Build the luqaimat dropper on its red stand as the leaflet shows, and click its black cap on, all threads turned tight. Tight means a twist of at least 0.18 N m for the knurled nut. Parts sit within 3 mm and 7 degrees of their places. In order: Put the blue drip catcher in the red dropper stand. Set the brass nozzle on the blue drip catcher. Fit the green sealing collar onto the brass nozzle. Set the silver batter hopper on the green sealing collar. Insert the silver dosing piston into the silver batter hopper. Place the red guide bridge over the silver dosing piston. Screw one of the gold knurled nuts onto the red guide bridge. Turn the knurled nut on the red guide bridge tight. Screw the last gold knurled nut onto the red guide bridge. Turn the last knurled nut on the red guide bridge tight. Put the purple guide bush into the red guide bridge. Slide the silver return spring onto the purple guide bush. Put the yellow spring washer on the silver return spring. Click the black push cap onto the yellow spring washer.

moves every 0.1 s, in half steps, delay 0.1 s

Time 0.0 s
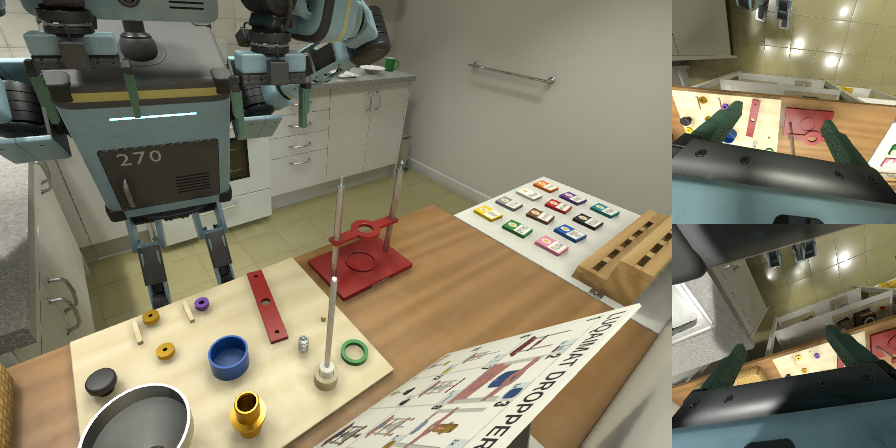C534 R401550397500600500588500547110e335511359 L475554406500600500588500548110e519517467

hold
R500494502e514514488 L500492500e505508493
R500478502498500500500e535530471 L500476502498500500500e511516480
R500460502e545528471 L500458502498500498500e510510475
R500448502498500498500e546518481 L500446502498500498500e502498476
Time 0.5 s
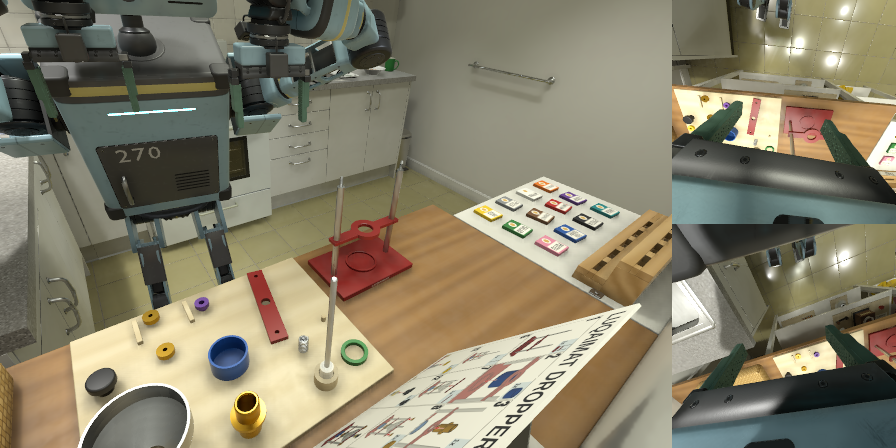C534 R401547397500600499588501547110e339514356 L475551406500600499588500548110e520519465

R498446502e542512490 L497444504e497492477
R498450502e535502499 L498448502e494486485
R500464500e519494507 L500464498e494488489
R503478496e500486510 L503480496e493496491
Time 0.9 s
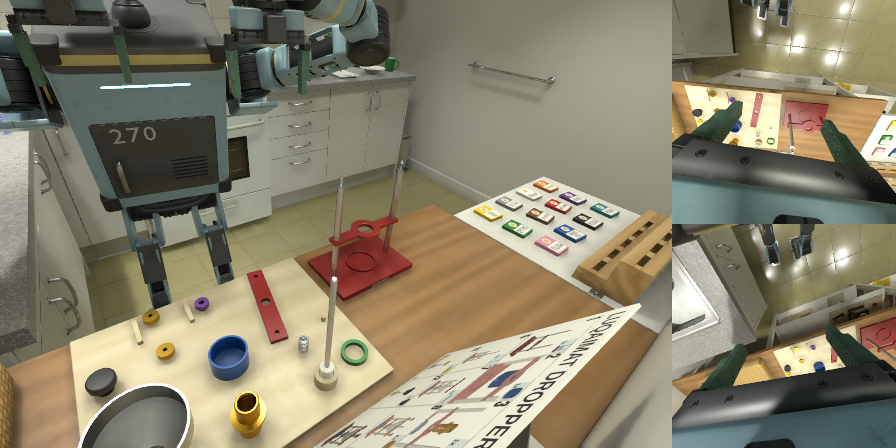C534 R400534398501600498588500547110e347516353 L474538406501600498588500548110e519517461

R503488494502500502500e488484512 L503492494502500500500e494496499
R503502494 L503506494504500503500e496504497
hold
hold
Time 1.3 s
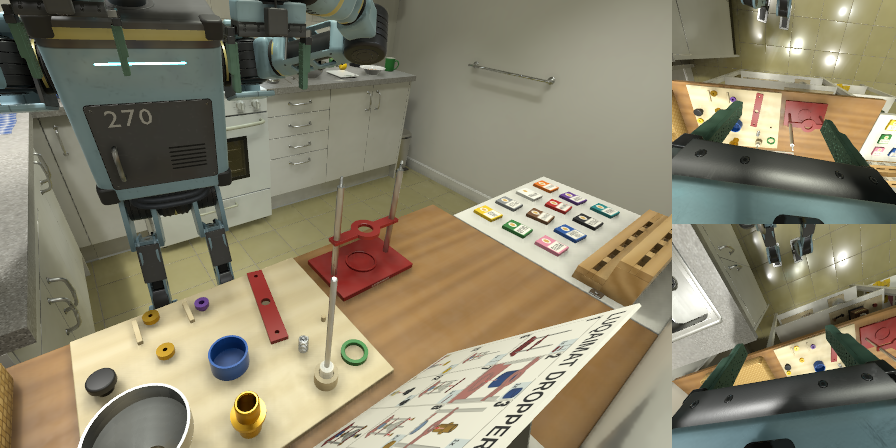C534 R401533397500600499588500547110e346514355 L475537405500600500588500548110e518516460

R500494502 L500492502
R497498504500500500500
B501501503
B503504513
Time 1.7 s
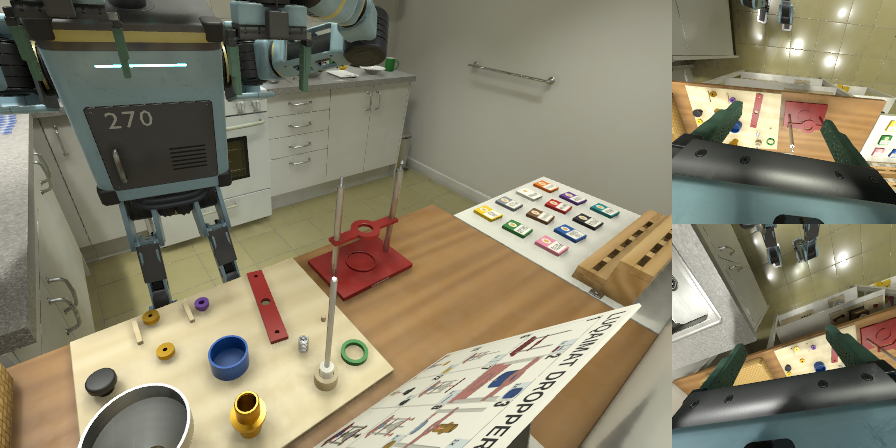C534 R401533397500600499588500547110e347515355 L475537406500600500588500548110e518517459

B505509526
B508514540
B511518552
B513521561
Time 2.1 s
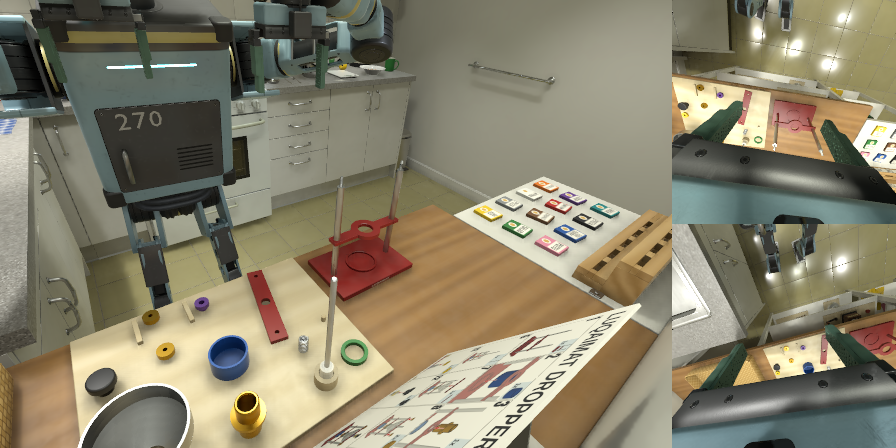C534 R412533398500600500584500555110e359515352 L485537414500600500583500556110e523517469

B514524567
B514525572
R502498502 B514526573
B514525572
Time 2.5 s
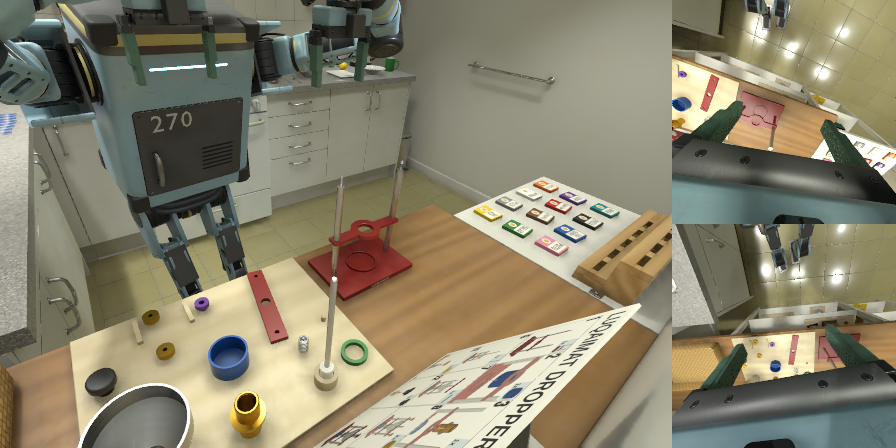C534 R439533405500600500570500571110e395515349 L507537435500600500569500572110e532517496

B514524568
B512521561
B510518552
B508514541
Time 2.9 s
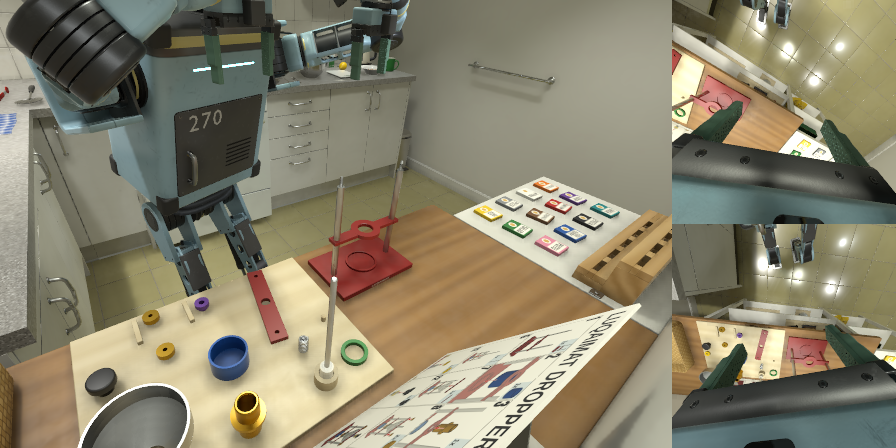C534 R463533417500600499555501584110e432515354 L524537460500600500554500584110e535517526

B506510528
B503505514
hold
hold
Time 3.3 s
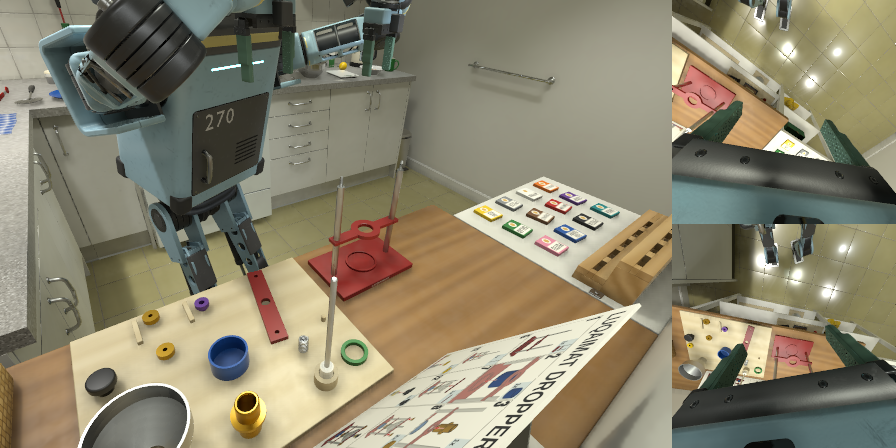C534 R471533423500600499548501587110e447515358 L528537471500600500547500588110e535517539

hold
hold
hold
hold
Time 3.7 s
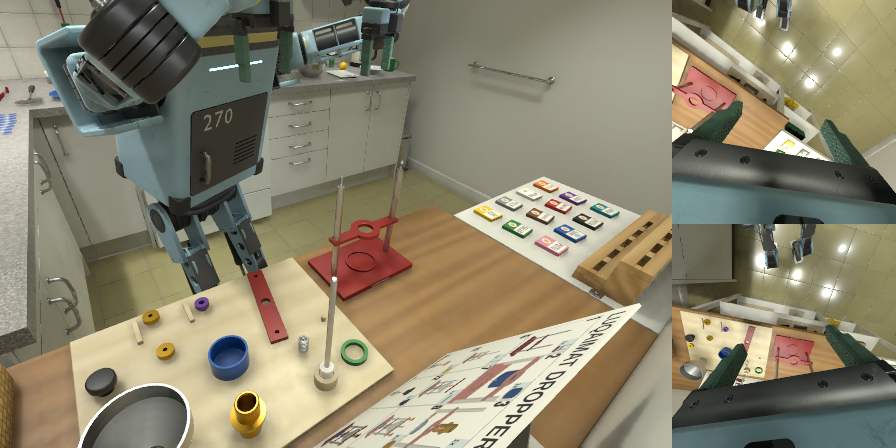C534 R470533422500600499549500587110e447515358 L527537470500600500548500588110e535517539

hold
R499502496
R499516478497502495500e471494479
R499534455495506491500e440490458
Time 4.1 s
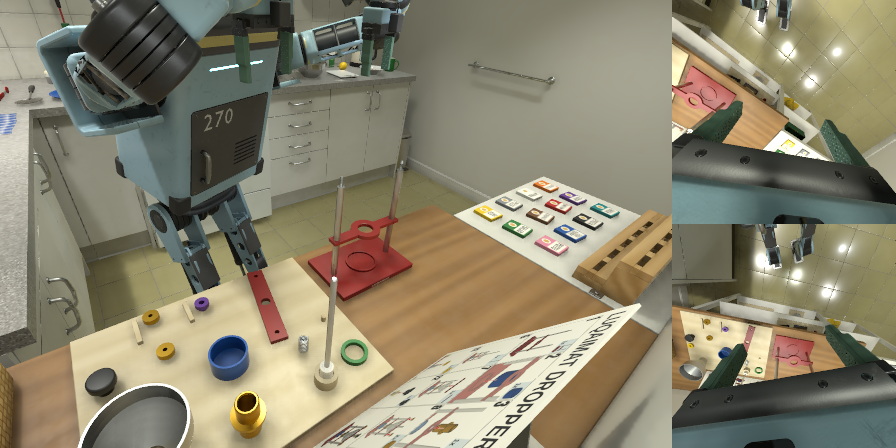C534 R470533422500600499549501587110e447515358 L527537470500600500548500588110e535517539

R498548433492510487500e415488446
R497558418490510484496e402494444
R496560412490510484500e396494453
R498562413490512484493e406516457
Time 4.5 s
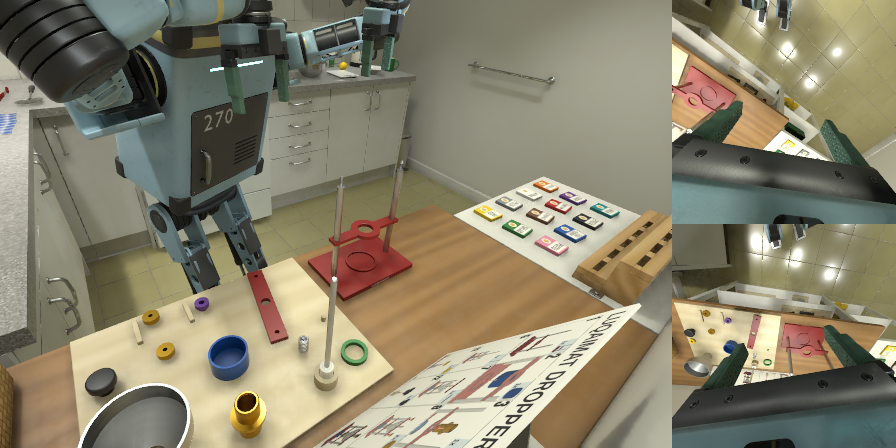C534 R470544406511599493555500584106e430513347 L527537470500600500548500588110e535517539

R497562415488512484500
R497560415486512484493
R498562413486512486500
R496562412488510486493
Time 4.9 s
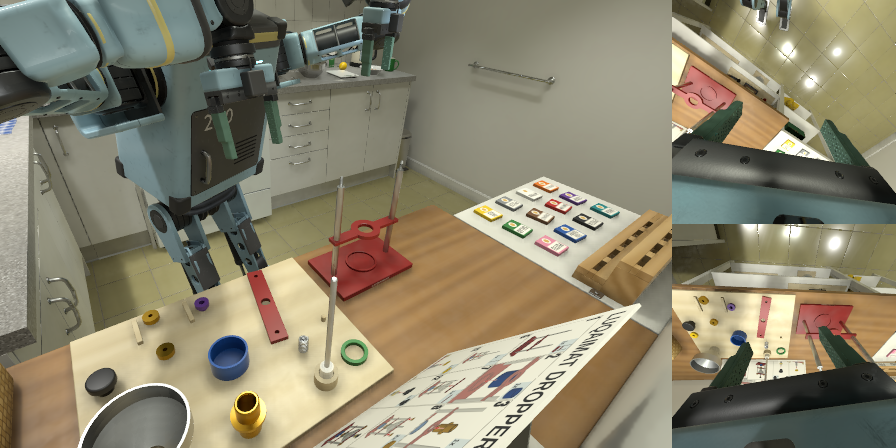C534 R470558387521596483562500578093e412520338 L528537470500600500548500588110e535517539

R496560412488510486500
R496560412486512486494
R498560413484512485500
R497560415486512486500
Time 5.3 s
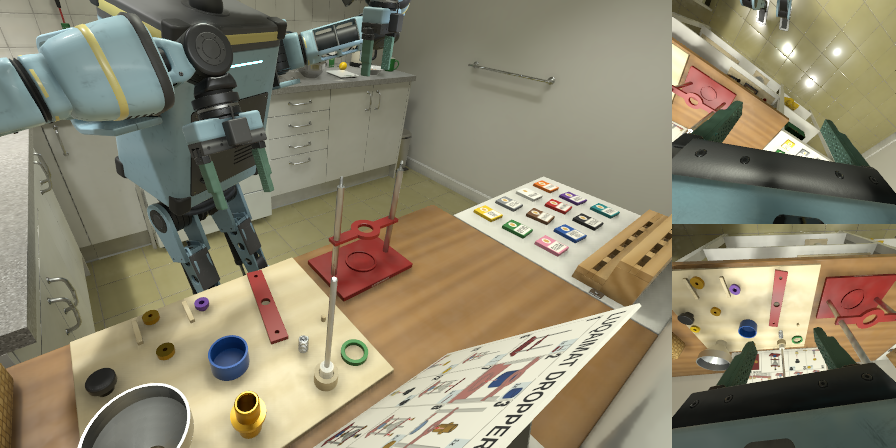C534 R470570370528592473568500573080e396531335 L527537470500600500548500588110e535517539

R497560415486512486500
R496560412484512485500
R496560412484512485500
R498558413486512488500
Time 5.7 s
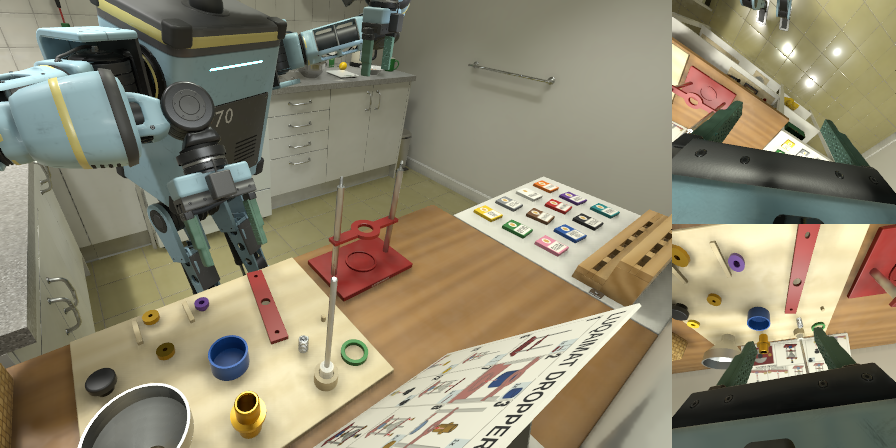C534 R469585348536584459575500566080e382539335 L527537470500600500548500588110e535517539

R497558415486510488500
R497554418486510488500
R496544433489508492500
R497534453493504495500
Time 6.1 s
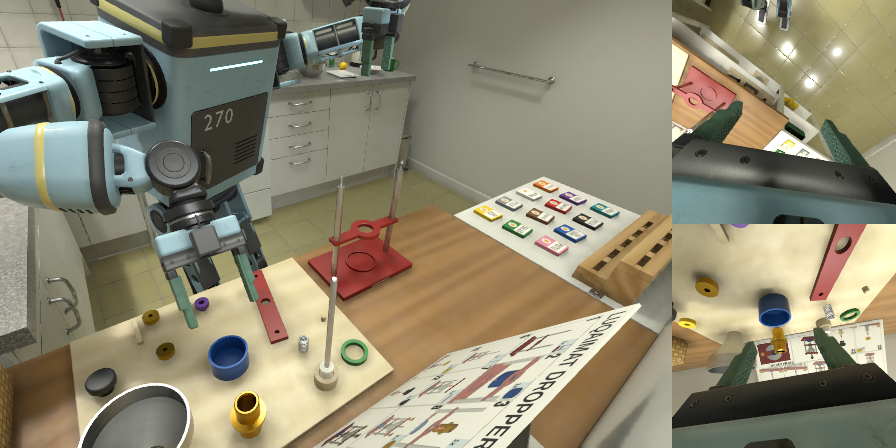C534 R468597330539576448580500560080e374544337 L527537470500600500548500588110e535517539

R500518476
hold
R502498500500502500500
hold
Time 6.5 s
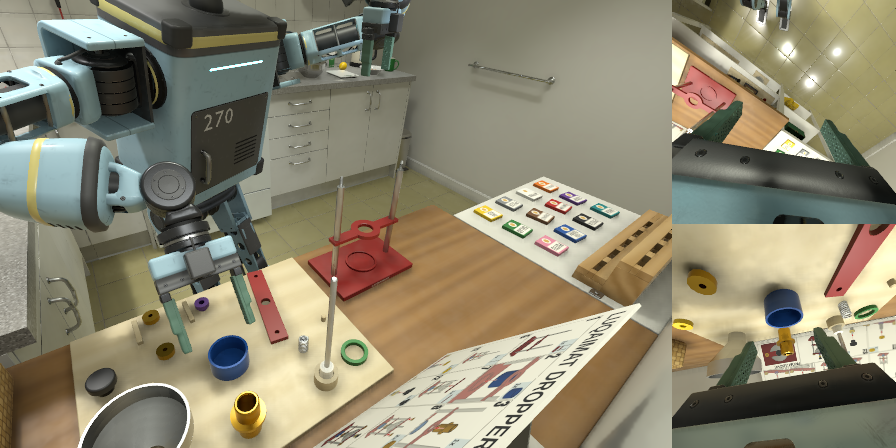C534 R468601325539574446581500559080e372545337 L527537470500600500548500588110e535517539

hold
R507524497e511496496
R513548494500500498500e521506495
R513552496e519512495
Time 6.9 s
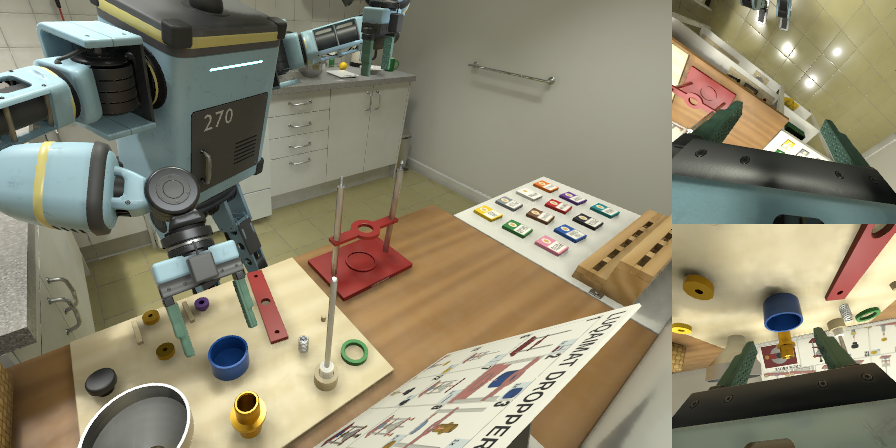C534 R469604325539574446581500558080e374544337 L527537470500600500548500588110e535517539

R504548499
R500530500
R500512502
hold
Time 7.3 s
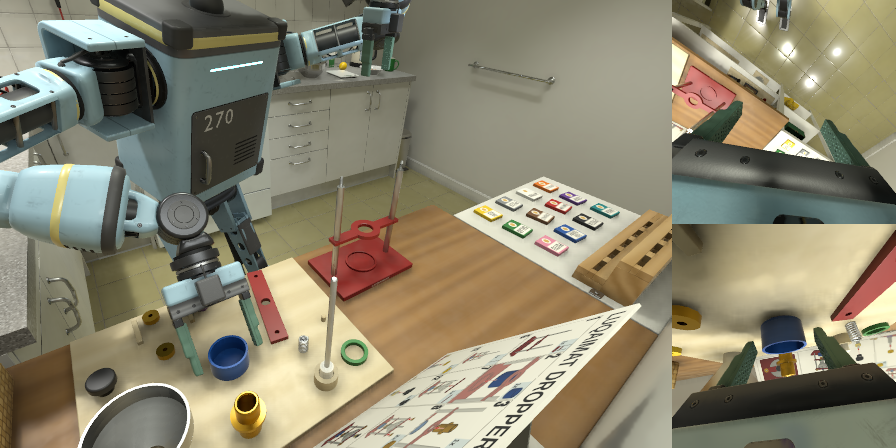C534 R471612324540574445581499558080e377547336 L527537470500600500548500588110e535517539

hold
R500500500500500500470
hold
hold
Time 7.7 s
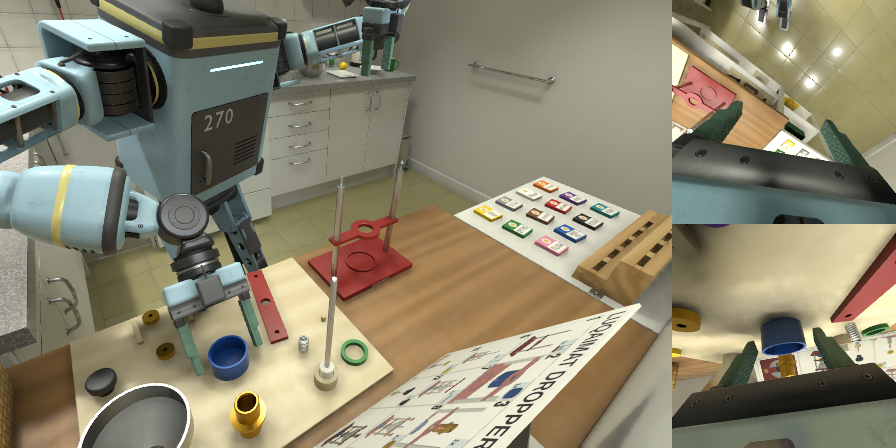C534 R471613324540574445581500558070e378547336 L528537470500600500548500588110e535517539

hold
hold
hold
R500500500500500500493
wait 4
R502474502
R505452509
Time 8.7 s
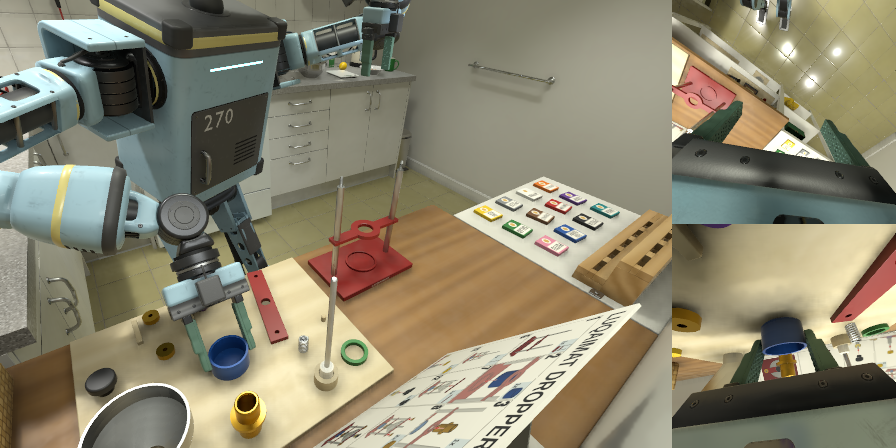C534 R471613325540574445581500558056e378547336 L527537470500600500548500588110e535517539

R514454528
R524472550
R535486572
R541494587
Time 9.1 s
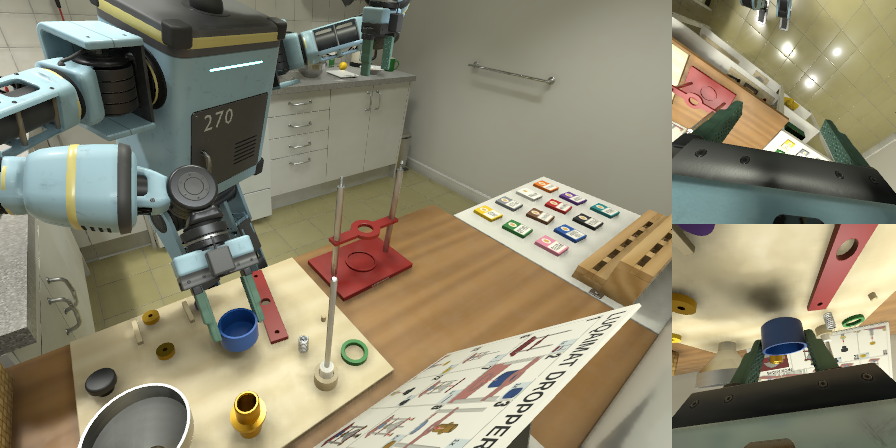C534 R473604331540574446581499558056e380546335 L527537470500600500548500588110e535517539

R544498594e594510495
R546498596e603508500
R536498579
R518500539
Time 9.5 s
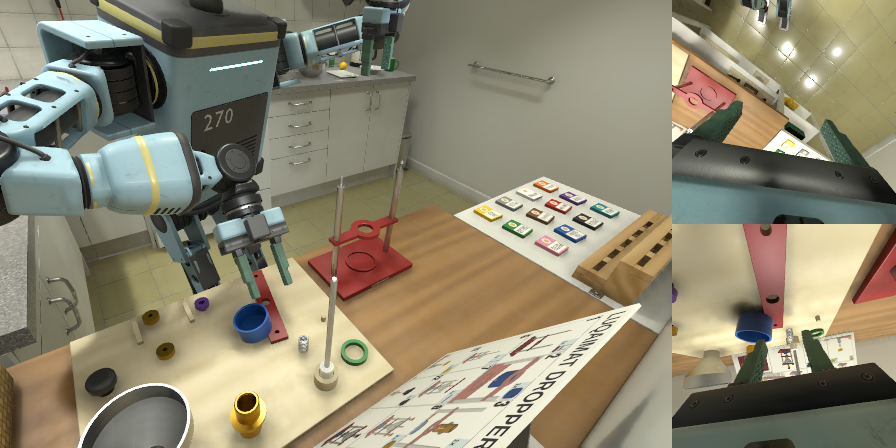C534 R484603353540574445581500559049e400548335 L527537470500600500548500588110e535517539

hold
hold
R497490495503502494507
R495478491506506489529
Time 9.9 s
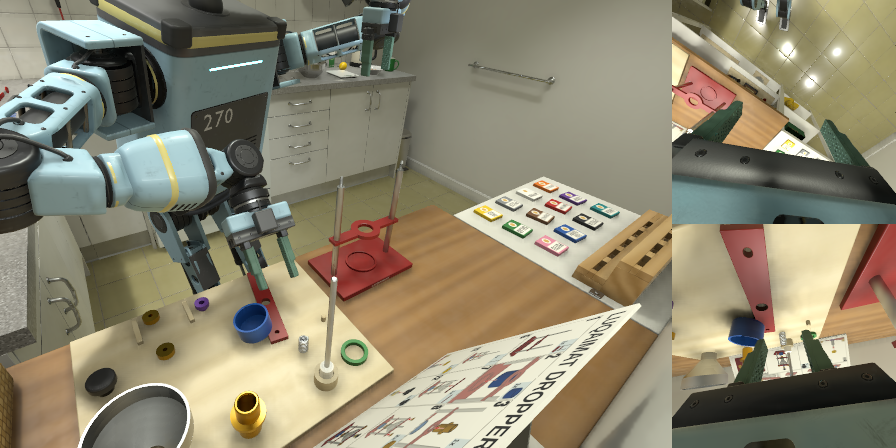C534 R485603356540574445581499558049e406549335 L527537470500600500548500588110e535517539

R486478475506508485500
R476484460509508483500
R470492449508506485500
R468500446506506487500
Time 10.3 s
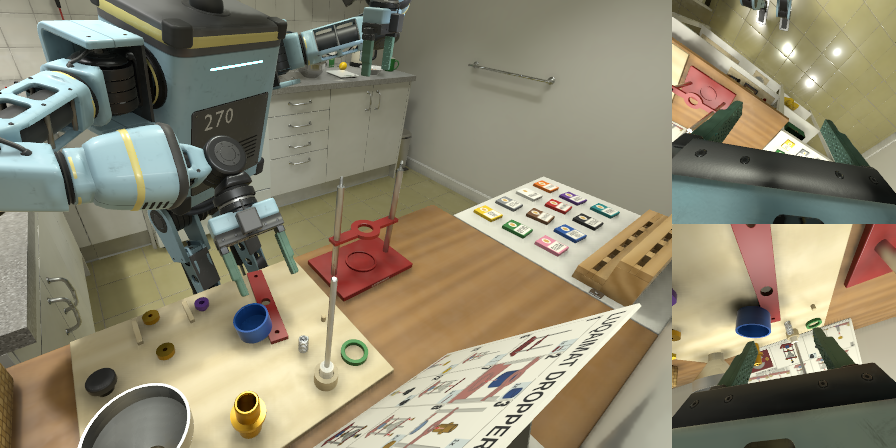C534 R481599349545572447584486553078e396547334 L528537470500600500548500588110e535517539

R473504455503504492500
R481504467
R491502482
hold
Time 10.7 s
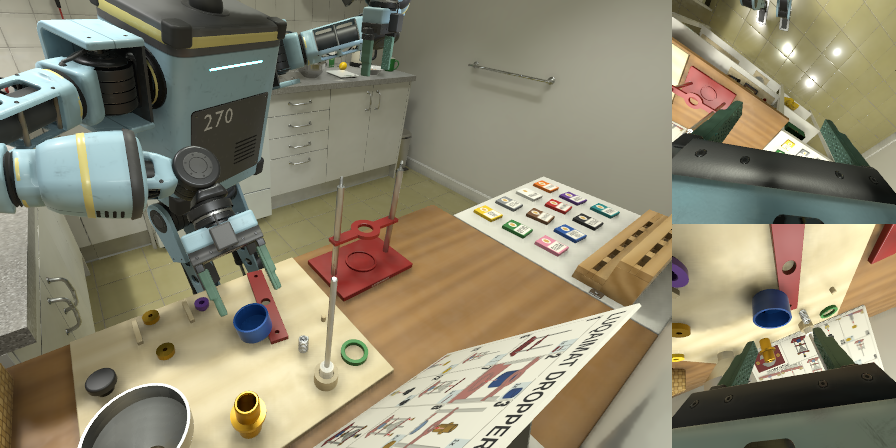C534 R476599340547571448584481551078e382546335 L527537470500600500548500588110e535517539

hold
hold
R500524500
R502548498
R500556498502500500500
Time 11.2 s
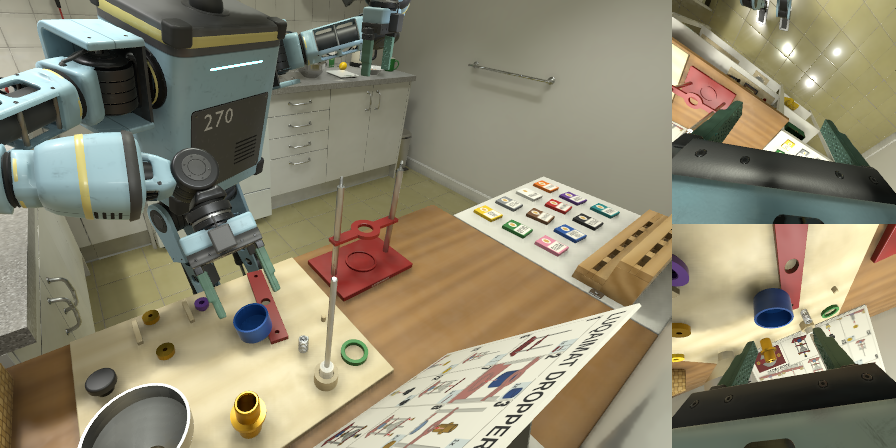C534 R476601340547571448584481551078e381547335 L527537470500600500548500588110e535517539

R500548500
R500528500
R500512502
hold
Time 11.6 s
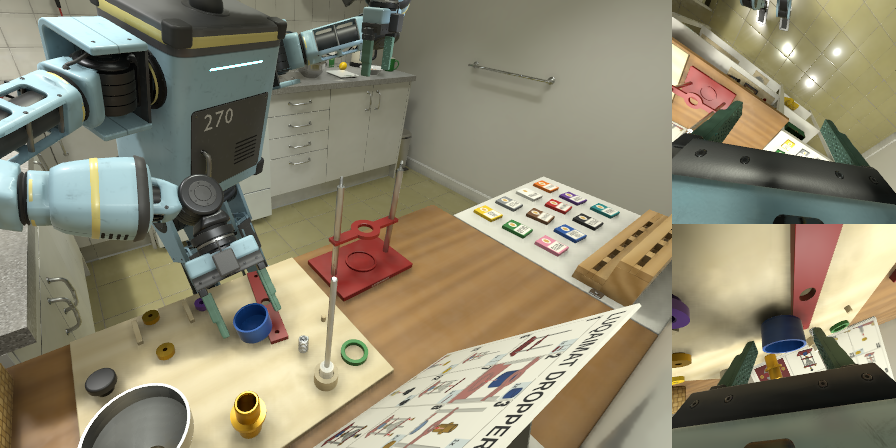C534 R476611340547571448584481551078e383550335 L527537470500600500548500588110e535517539

hold
R500500500500500500470
hold
hold
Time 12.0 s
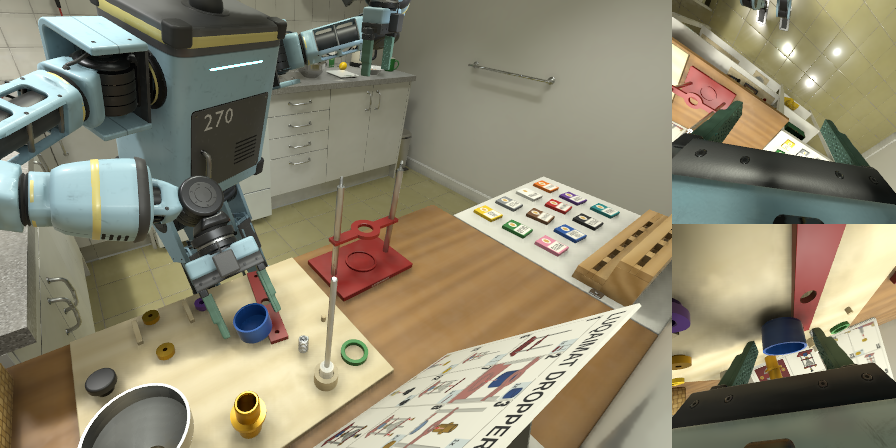C534 R476612340547571448584481551070e383550335 L527537470500600500548500588110e535517539

hold
hold
hold
R502476502500500500490
R505454509498500502500
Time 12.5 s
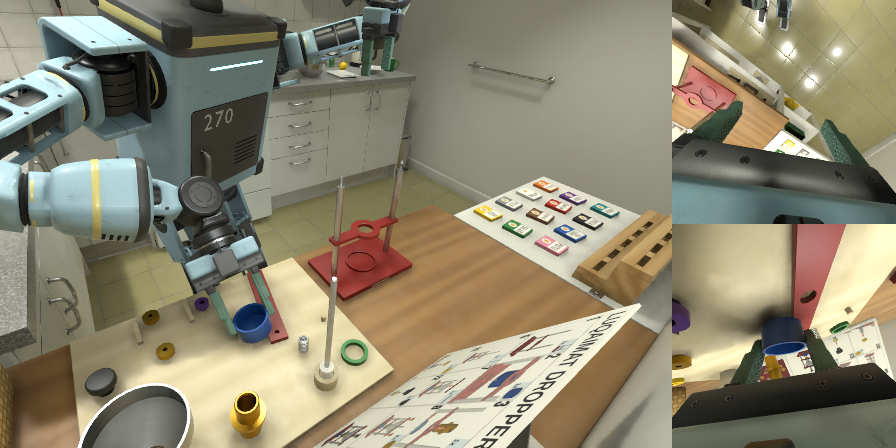C534 R476612340547571448584481551055e383550335 L527537470500600500548500588110e535517539

R512456526497498504500e523486496
R523470546497498504500e548494493
R534484566497498504500e576506496
R540496581497498506500e599514499
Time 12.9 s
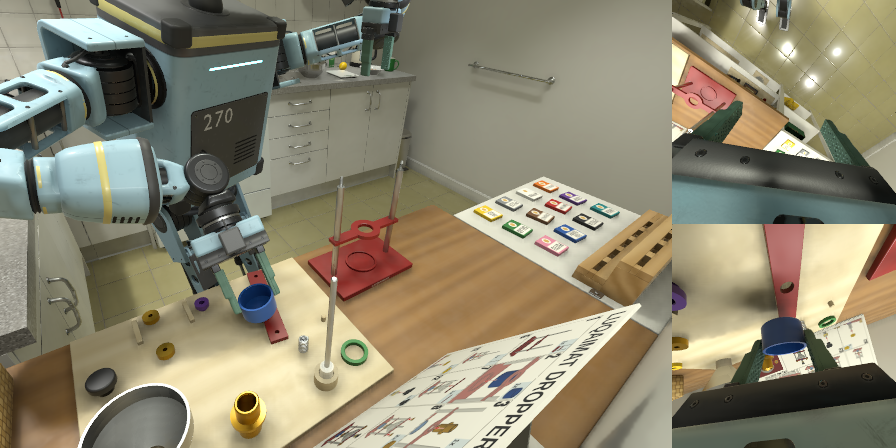C534 R478603346547572448584483552055e388548335 L527537470500600500548500588110e534517539

R545500590497496506500e614516508
R544500592497496506500
R544498592497498506500
R544498592499498506500
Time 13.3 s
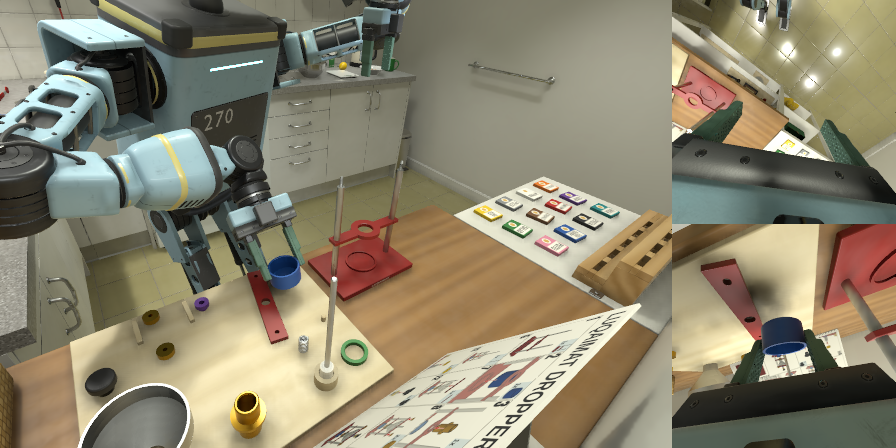C534 R487602365545572447583488554055e412551337 L528537470500600500548500588110e535517539

R544500594499496506500e620490547
R544500594497496506500e625460556
R544498592497496506500e619444567
R544500592499496508500e609442578
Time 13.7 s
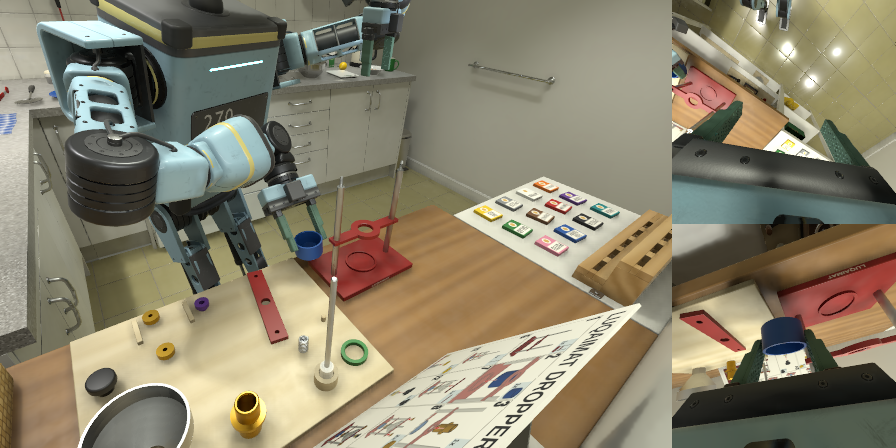C534 R497602386543573447582493556055e438549347 L527537470500600500548500588110e535517539

R541498585499498506500e593446579
R535500572499498506500e570468572
R536504542499496504500e539490547
R537512512499498504500
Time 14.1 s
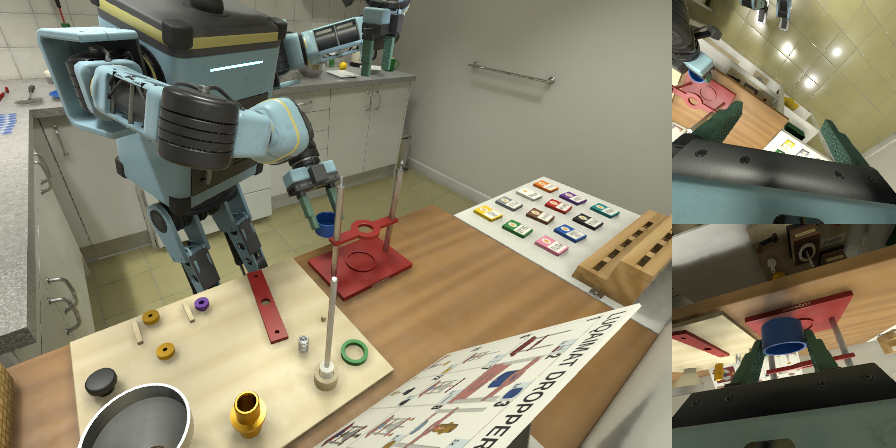C534 R505602404540574446582498558055e458539364 L528537470500600500548500588110e535517539

R538520476
R540524452500498500500
R536522449
R527518460
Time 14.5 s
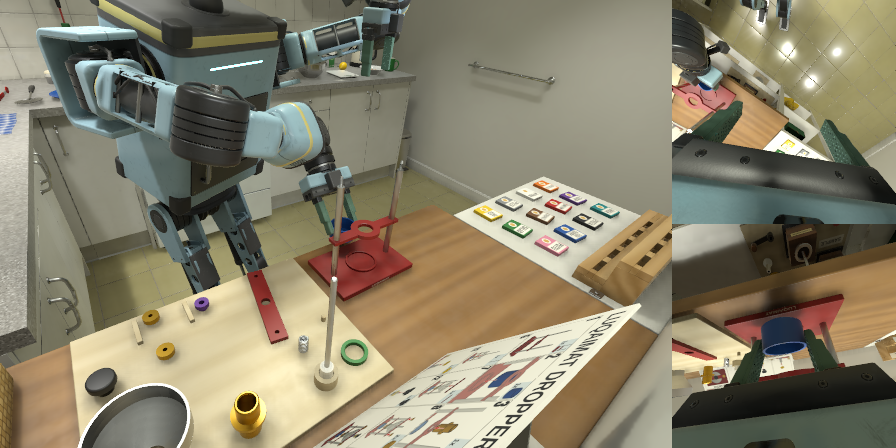C534 R514606401539574446581500559055e459540365 L528537470500600500548500588110e535517539

R516510478
R505502493
hold
hold
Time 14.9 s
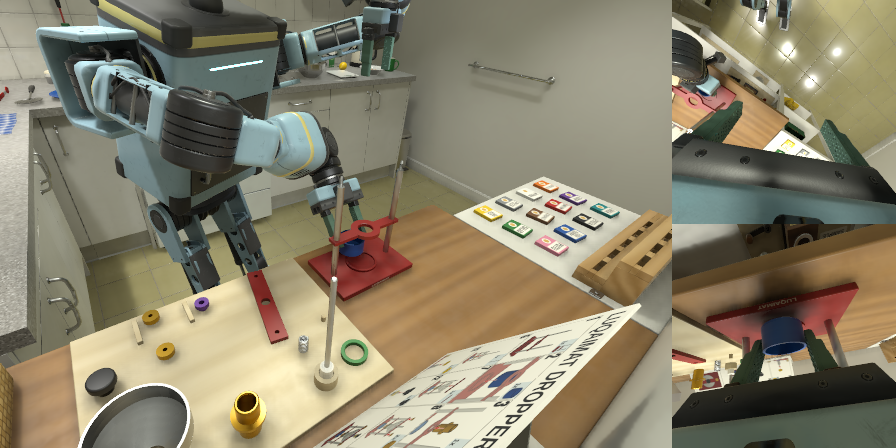C534 R518608395540574446581499559055e458541363 L527537470500600500548500588110e535517539

hold
R503500496
R505502493
R507502491
R507502491498500500500
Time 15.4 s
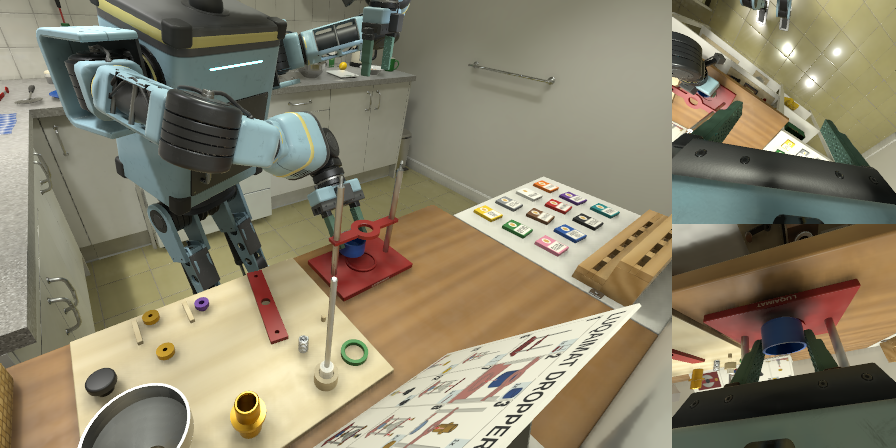C534 R519608394540574446581499559055e457541363 L527537470500600500548500588110e535517539

R507502491
R507502493
R507500491
R506500491
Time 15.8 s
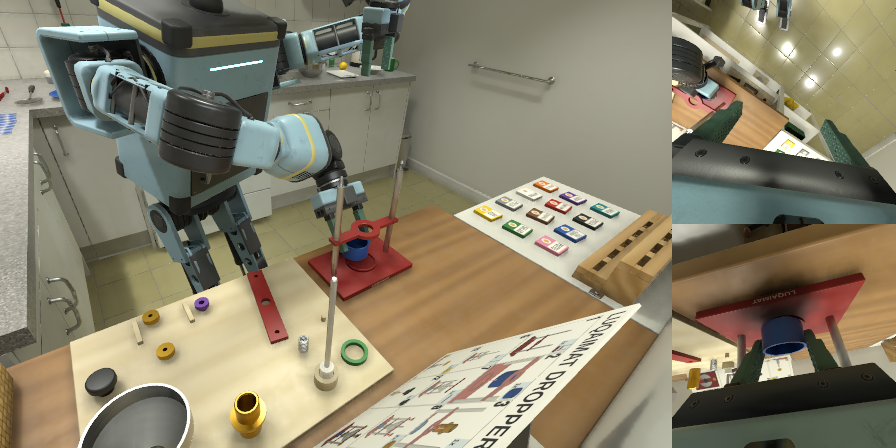C534 R520608393540574445581500559055e457541363 L527537470500600500548500588110e535517539

R506502491
R507502491
R507502491
R507500491
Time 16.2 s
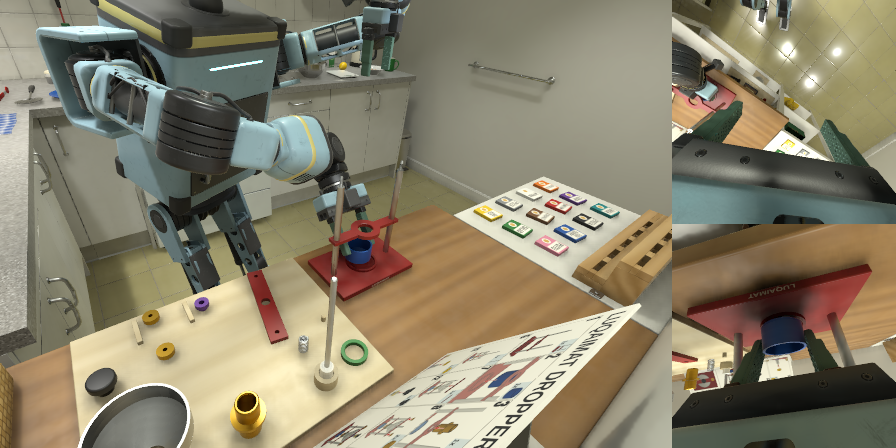C534 R522609390540574445581500559055e457541362 L527537470500600500548500588110e535517539

R507502491
R505502493
R503506496
R500508500
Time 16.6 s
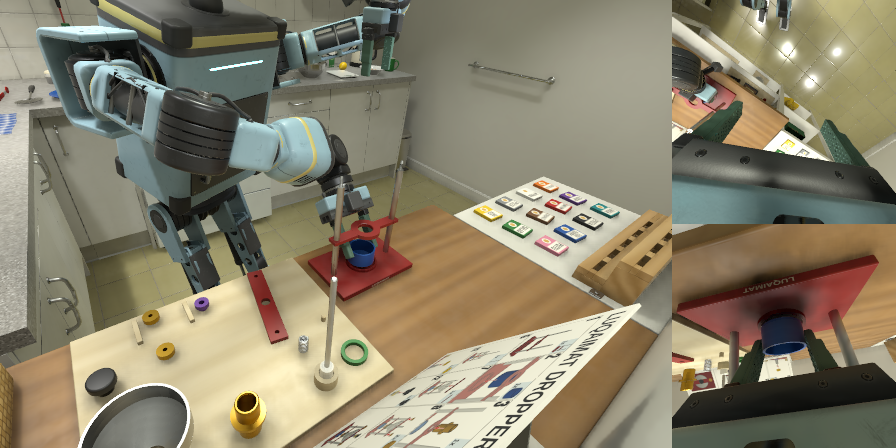C534 R523609389540574445581500559055e456541362 L527537470500600500548500588110e535517539

R500508502
R500508502
R500510500
R500508500
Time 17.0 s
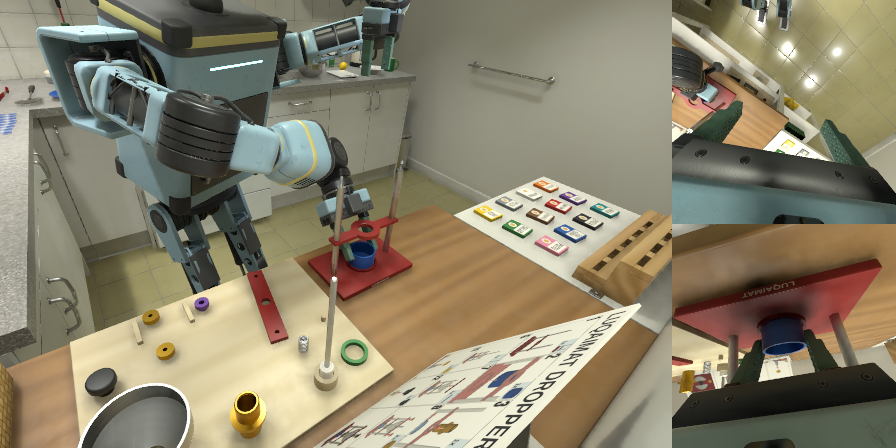C534 R524611389540573445581500559055e457542362 L528537470500600500548500588110e535517539

hold
hold
R500500500500500500500
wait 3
R500500500500500500523 L500500500
hold
